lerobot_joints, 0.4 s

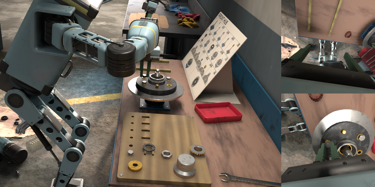R joints 115 46 -80 124 -89 97 168, 416 -183 105, 0 0 -100, 100 -1 0, 16. L joints 133 56 -87 110 -57 95 -121, 419 226 209, -24 -27 -93, 5 -96 27, 110. Torso joints 379. Base. Camera 346 -1474 654, 4 89 -45, 100 -1 7
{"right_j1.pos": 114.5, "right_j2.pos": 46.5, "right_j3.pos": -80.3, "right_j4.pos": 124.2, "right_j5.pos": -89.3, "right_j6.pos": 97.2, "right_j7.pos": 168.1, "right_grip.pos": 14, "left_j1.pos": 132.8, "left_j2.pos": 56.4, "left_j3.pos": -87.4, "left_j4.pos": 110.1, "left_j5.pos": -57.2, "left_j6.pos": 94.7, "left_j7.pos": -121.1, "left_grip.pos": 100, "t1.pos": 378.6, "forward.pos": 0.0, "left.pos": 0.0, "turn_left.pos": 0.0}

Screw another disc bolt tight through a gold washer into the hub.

{"right_j1.pos": 114.3, "right_j2.pos": 46.3, "right_j3.pos": -80.1, "right_j4.pos": 124.3, "right_j5.pos": -89.4, "right_j6.pos": 97.3, "right_j7.pos": 161.4, "right_grip.pos": 28, "left_j1.pos": 132.8, "left_j2.pos": 56.4, "left_j3.pos": -87.4, "left_j4.pos": 110.1, "left_j5.pos": -57.2, "left_j6.pos": 94.7, "left_j7.pos": -121.1, "left_grip.pos": 100, "t1.pos": 378.6, "forward.pos": 0.0, "left.pos": -0.1, "turn_left.pos": 0.0}
